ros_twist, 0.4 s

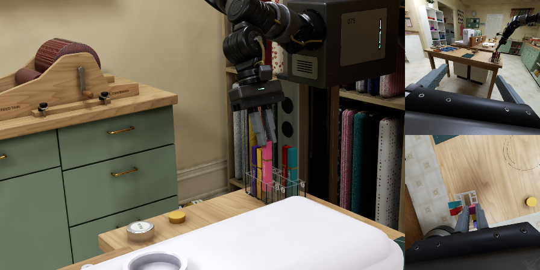R 499 -728 147, 36 -3 -93, -8 -100 0, 15. L 515 -5 227, 37 -93 -7, -92 -35 -16, 110. Camera 1431 -1518 534, -79 53 -29, 57 82 -5

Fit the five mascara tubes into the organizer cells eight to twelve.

right_twist: {linear: {x: 0.007, y: 0.021, z: 0.077}, angular: {x: 0.00, y: 0.00, z: 0.00}}
right_gripper: {position: 0.000}
left_twist: {linear: {x: 0.000, y: 0.000, z: 0.000}, angular: {x: 0.00, y: 0.00, z: 0.00}}
left_gripper: {position: 0.110}
